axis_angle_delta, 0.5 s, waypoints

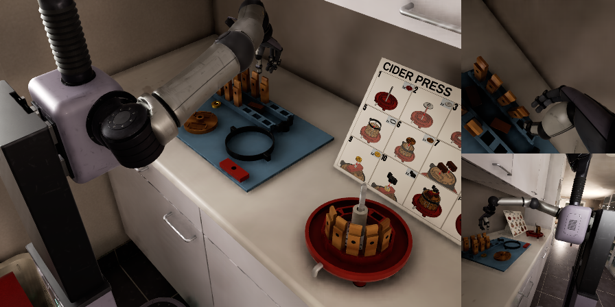R 613 74 141, -25 0 -97, 97 1 -25, 25, tips 12 21 104, 20 58 105, 5 59 106, -8 34 55. Base. Camera -236 -894 868, 46 63 -63, 78 -63 -7

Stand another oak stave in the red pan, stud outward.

position: 0.3 0.5 -1.1; rotation: 0.05 -0.15 -0.99 1.0; gripper: 2.5; thumb: 0.0 0.1 0.0; index: 0.0 0.0 0.0; middle: 0.0 0.0 0.0; ring: 0.0 0.0 0.0
base: 0.0 0.0 0.0
